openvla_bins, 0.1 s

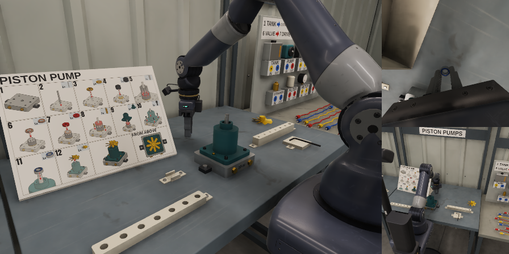R -9 17 851, -1 94 34, 15 -33 93, 23. Base. Camera 352, 1 -94 -34

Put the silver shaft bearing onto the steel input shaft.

136 118 113 128 128 128 30 128 128 128
